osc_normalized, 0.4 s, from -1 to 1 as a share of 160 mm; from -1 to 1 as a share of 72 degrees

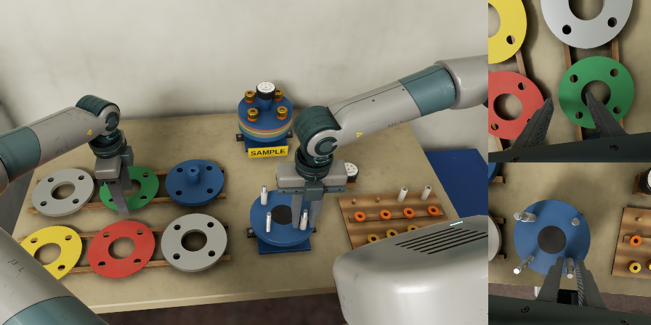R 470 -34 943, 0 0 -100, -13 -99 0, 25. L 648 361 890, 0 0 -100, 100 -8 0, 62. Camera -33 176 1688, 68 -11 -73, -17 -99 -1

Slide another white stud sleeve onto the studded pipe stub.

[-0.003, -0.004, 0.071, 0.000, 0.000, 0.000, 0.62, 0.000, 0.000, 0.000, 0.000, 0.000, 0.000, 0.03]
